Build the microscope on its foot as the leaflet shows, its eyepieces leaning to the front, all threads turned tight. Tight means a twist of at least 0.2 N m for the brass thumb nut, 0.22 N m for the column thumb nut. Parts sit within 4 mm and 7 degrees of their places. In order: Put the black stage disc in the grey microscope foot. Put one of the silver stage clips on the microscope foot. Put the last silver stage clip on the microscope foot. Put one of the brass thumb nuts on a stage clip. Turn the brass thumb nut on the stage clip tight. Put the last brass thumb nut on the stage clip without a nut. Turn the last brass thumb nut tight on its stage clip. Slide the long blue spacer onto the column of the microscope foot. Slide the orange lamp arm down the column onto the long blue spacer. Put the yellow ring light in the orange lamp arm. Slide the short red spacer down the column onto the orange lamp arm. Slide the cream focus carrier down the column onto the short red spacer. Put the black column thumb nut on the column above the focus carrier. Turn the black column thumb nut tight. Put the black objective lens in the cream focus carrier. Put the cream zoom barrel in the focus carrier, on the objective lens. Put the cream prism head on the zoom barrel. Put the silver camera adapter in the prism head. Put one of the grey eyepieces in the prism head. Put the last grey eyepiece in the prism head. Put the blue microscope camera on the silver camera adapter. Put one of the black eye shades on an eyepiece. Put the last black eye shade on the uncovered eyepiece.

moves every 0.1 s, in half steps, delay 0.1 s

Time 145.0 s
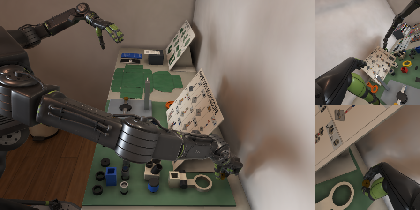C533 R567673412501600500575500566019t515530624i523563625m506564626r490542556l478541551e492595356 L449611551541587471429550550096t515512623i521394624m504394625r487393622l472396602e352607548

R417404497501432502500t500511497i500495498m500492497
R414402499502428500500t500512497i500494498
R412402498500428500500e481474459
R412402500500428502500i499496499
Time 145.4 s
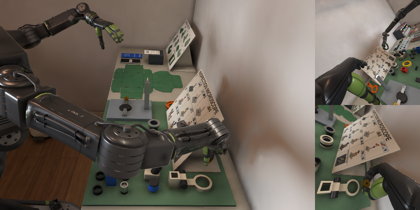C533 R547651411501600499527500596018t514530624i524562624m507564626r490543556l478542551e485590343 L449611550541587471429550550096t515512623i521394624m504394625r487393622l472396602e352607548

R411410510501428502500
R411422522501426502500
R409442547500428502500
R409460571499430504500
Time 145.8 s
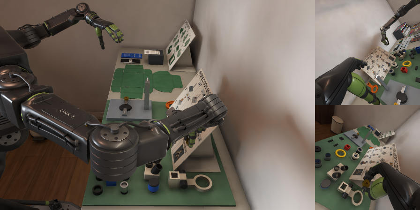C533 R528637418501600500475501597018t514530624i523562625m507564626r490543556l478542551e484587341 L449611550541587471429550550096t515512623i521394624m504394625r487393622l472396602e352607548

R410478588499432504500e535490562 Le502498500
R412490597501438502500e539494573
R415502601502448500500t501511497m499493497e535498578
R415512599500458502500t500508498i499497499m499495498e532500583
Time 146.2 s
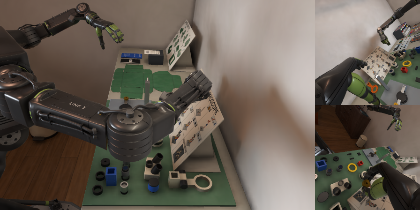C533 R513635437501600500439500580018t514530624i523562625m507564625r490543556l478542551e492586355 L449611551540587471429550550096t515512623i521394624m504394625r487393622l472396602e352607548

R418522598500472500500
R420530596502486500500
R421540594502498500500t501509497m500494497
R423544591500508500500t501511497i500496499m500493497e512512573
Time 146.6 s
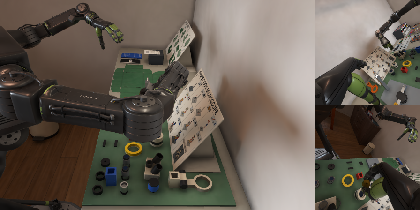C533 R493644460500600499430501571018t514530624i523562625m506564625r490543556l478542551e496588371 L448611551541587471429550550096t515512623i521394624m504394625r487393622l472396602e352607548

R426546588500514500500t501512496i500495498e508512572
R432544583502514500500e505514569
R442538565502512500500i499495499e501512556
R460524546502508499500t500512497
